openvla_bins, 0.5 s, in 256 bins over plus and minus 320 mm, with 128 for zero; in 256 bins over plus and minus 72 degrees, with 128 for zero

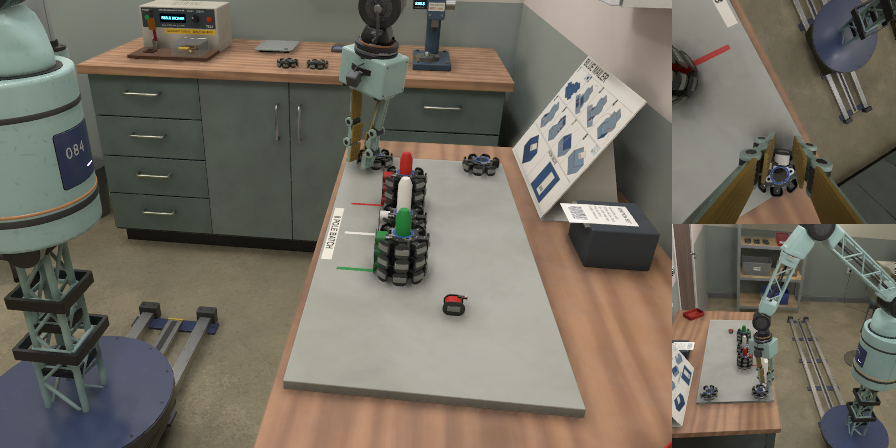R 57 -159 1339, -10 81 58, -72 -47 52, 30. Base. Camera 1384, 1 -89 -46

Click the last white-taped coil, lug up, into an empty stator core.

128 130 130 116 132 120 0 128 128 128
